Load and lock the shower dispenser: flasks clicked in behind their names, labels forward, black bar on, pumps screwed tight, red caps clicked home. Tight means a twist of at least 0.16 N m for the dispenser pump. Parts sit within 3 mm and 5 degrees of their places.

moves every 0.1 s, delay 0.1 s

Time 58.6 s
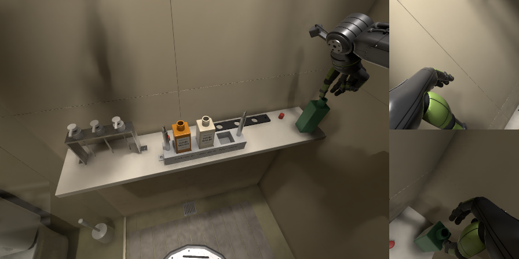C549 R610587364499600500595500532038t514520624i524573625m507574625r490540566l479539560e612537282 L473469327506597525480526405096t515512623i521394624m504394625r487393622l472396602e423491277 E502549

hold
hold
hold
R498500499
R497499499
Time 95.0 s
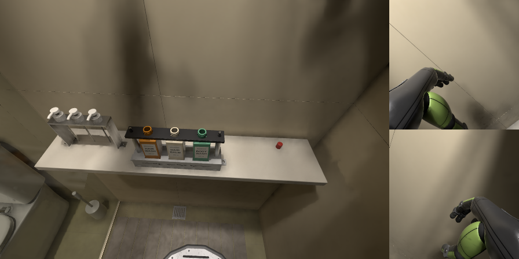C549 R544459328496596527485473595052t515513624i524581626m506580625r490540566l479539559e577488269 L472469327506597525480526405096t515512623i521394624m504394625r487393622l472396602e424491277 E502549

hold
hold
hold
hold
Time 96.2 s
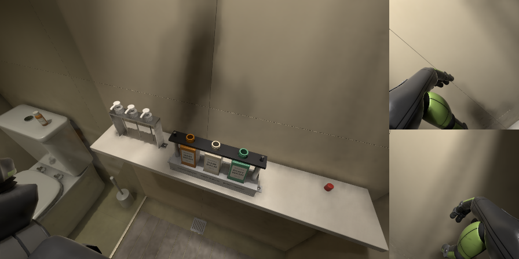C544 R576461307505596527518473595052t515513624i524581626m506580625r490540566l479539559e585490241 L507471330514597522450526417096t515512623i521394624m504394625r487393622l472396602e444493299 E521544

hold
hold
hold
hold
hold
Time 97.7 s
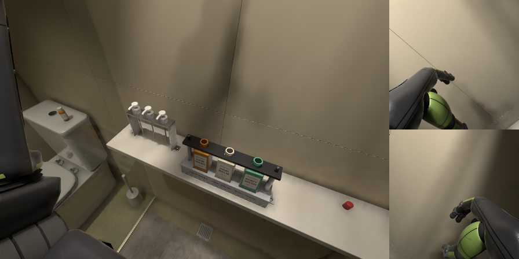C544 R580462302507596526523473593052t515513624i524581626m506580625r490540566l479539559e586490236 L514471329515597521445526420096t515512623i523394624m506394625r490460568l478462563e448493302 E525544

L495512502500503500500t500488501
L490524506499507501500t500487501i500513500m500512500
L484538511498511502500t500488500i500511500m500512500
L479549516497514502500t500487500i500512500m500512500
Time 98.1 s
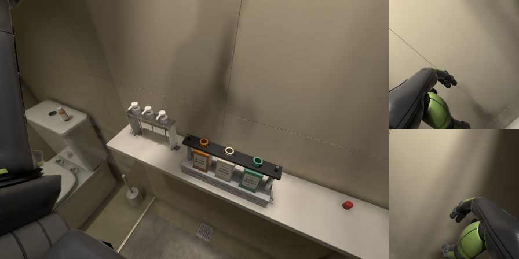C544 R580462302507596526523473593052t515513624i524581626m506580625r490540566l479539559e586490236 L511478332515597519439525424075t515499624i524410625m506407625r490459566l479461560e444497307 E525544

L477554517497516502500t500488500i500512500m500512500e463543526
L477556516497517503500t500489500i500505500m500511500e464544520
L478556515498517503500t500497500i500504500m500505500e467544515
L479556515498517503500t500498500m500504500e470543511
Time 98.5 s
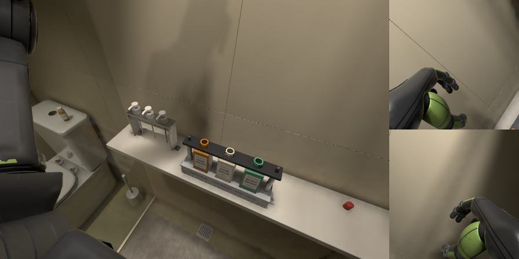C544 R580462302507596526523473593052t515513624i524581626m506580625r490540566l479539559e586490236 L502502339515598512422519440047t515485624i524423625m506422625r490459566l479461560e429515317 E525544

L480555515498516503500t500499500e472541506
L480555516498516503500t500490499i499505499m500506499r500500498l500500498e474539502
L480556516498516504500t500497500i500502500m500502500r500501500l500500499e477536499
L479556516498517504500t499500500i500499500m500499500l500500501e478533496
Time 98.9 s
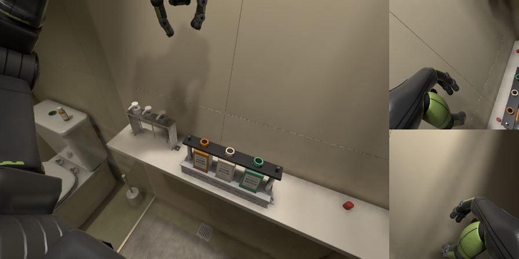C544 R580462302507596526523473593052t515513624i524581626m506580625r490540566l479539559e586490236 L493525346513599506409514460038t515480624i523427625m506426625r490459565l479461559e416534320 E525544

L480556515499517503500t500504500r500500501l500500501
L480556516499516503500t500502500
L480556516499516504500
L480555515500516504500
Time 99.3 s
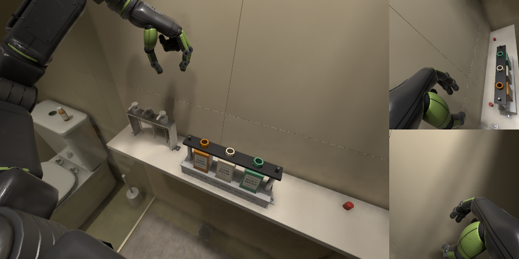C544 R580462302507596526523473593052t515513624i524581626m506580625r490540566l479539559e586490236 L484550354509600502402509483043t515482624i524425625m506424625r490460566l478461560e407548318 E525544

L480555515501517504500
L480555515500517504500e496515498
L482553514500515504500e499511499
L485544512501513503500
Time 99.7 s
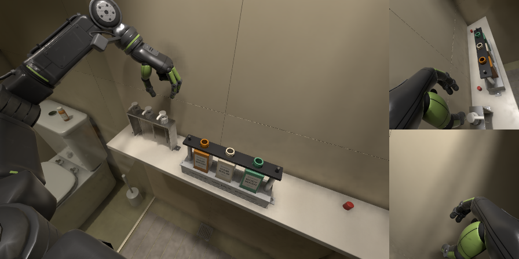C544 R580462302507596526523473593052t515513624i524581626m506580625r490540566l479539559e586490236 L475573361503600500400503507043t515482624i524425625m506424625r490460566l478461560e404556316 E525544

L489530508501509502500
L494516503501505501500
L498508500
hold
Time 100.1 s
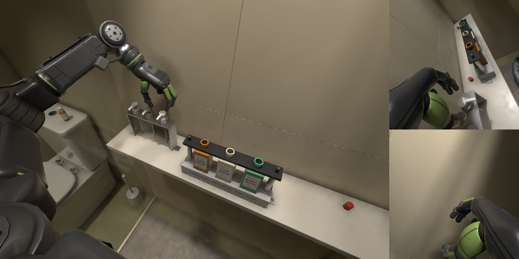C544 R580462302507596526523473593052t515513624i524581626m506580625r490540566l479539559e587490235 L471585364501600501402501519043t515482624i524425625m506424625r490460566l478461560e404560316 E525544

hold
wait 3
L502500499
hold
hold
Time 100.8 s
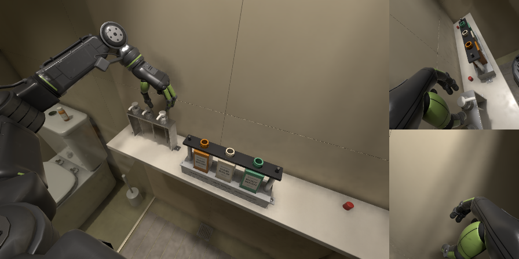C544 R580462302507596526523473593052t515513624i524581626m506580625r490540566l479539559e587490236 L471585364501600501402501519043t515482624i524425625m506424625r490460566l478461560e404560316 E525544

hold
L503505500
L505511501
L505517501499501500500
L503520500
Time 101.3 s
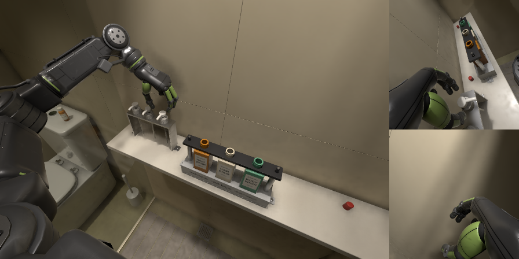C544 R580462302507596526523473593052t515513624i524581626m506580625r490540566l479539559e587490236 L472587365501600501402501519043t515482624i524425625m506424625r490460566l478461560e405561316 E525544

L501521499
L500519498t500494500i500506500m500506500
L500514498t500488500i500512500m500512500
L501509498t500488500i500512500m500512500
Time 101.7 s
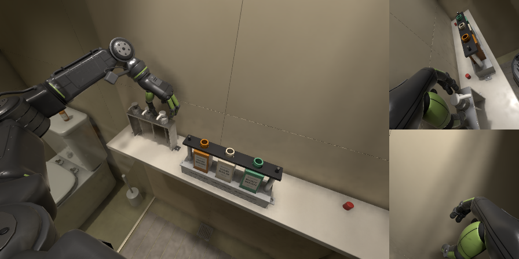C544 R580462302507596526523473593052t515513624i524581626m506580625r490540566l479539559e587490235 L473595365501600500402501520041t515481624i524426625m506425625r490460566l478461560e405563316 E525544

L501505499t500499500i500501500m500501500
Lt501495498i499501499m500500499r500500499l501500499
Lt501489497i499504498m500502498r500500497l501500497
Lt501486496i499507498m500505497
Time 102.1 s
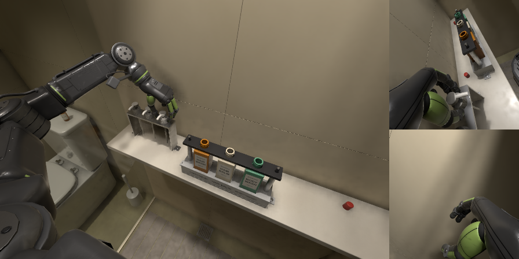C544 R580462302507596526523473593052t515513624i524581626m506580625r490540566l479539559e587490236 L473598366501600501402501520027t515474624i524432625m506433625r490460566l478461559e404564316 E525544

Lm500505498r500500497l501500497
Lt501487497i499509498m500505499r500500497l501500498
L501499498t501490498i499508499l501500498
L501493498t501492499i499506499m500503500r500500497l500500498
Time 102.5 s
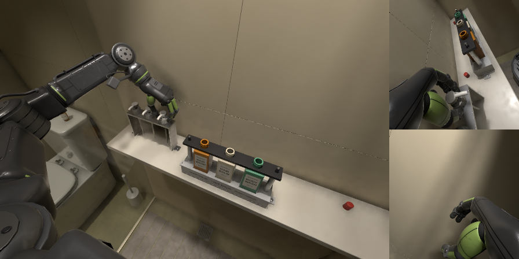C544 R580462302507596526523473593052t515513624i524581626m506580625r490540566l479539559e587490236 L473598366501600500402501520023t515472624i524433625m506434624r490460562l479461556e405564316 E525544

L500484498m500503499l500500498
L500471499t501491498r500499497l500500498
L501459499l500499498
L501452498e508480508
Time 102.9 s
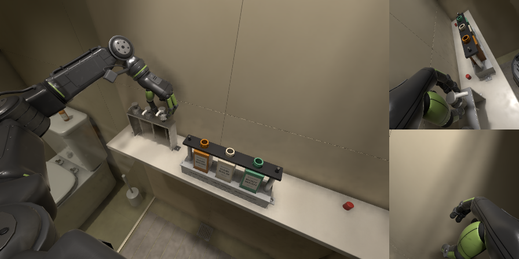C544 R580462302507596526523473593052t515513624i524581626m506580625r490540566l479539559e587490235 L473591365501600500402501520024t515473624i524433625m506435625r490460559l479461553e405562316 E525544

L500450498r500499498l500499499e510479508
L500449498
L502451497500499501500
L507459494500493501500r500499499l500499499
